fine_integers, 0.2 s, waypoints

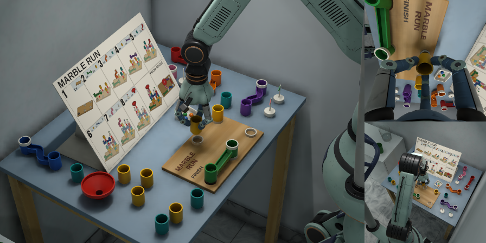R 414 160 102, 0 1 -100, 97 -26 0, 27, tips 0 -22 144, 18 10 144, -18 11 144. Base. Camera -347 1207 1202, 47 -60 -65, -80 -61 -1
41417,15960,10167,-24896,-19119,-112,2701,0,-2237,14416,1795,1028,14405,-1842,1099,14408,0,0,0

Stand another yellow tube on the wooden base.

41713,14415,9167,-24932,-19170,-92,1204,0,235,13010,-1318,-745,12155,1226,-680,12171,0,1,0
